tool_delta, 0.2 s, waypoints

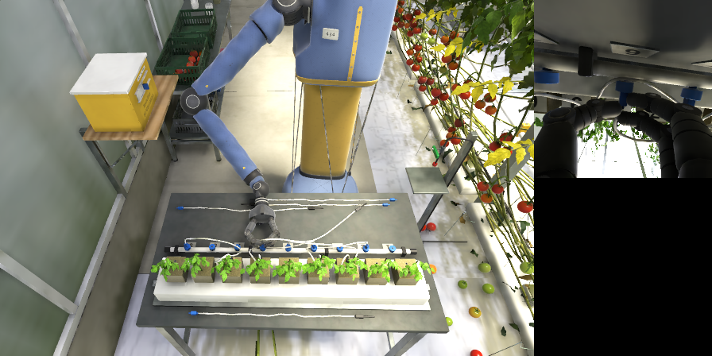R -62 1201 655, 3 12 -99, 100 6 4, 0, tips 0 -13 158, 15 13 160, -15 2 158. Base. Camera 2056, -3 77 64, 100 4 0

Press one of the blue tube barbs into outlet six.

R501501500500500500503t500495500i500504498m500515501 B500500500
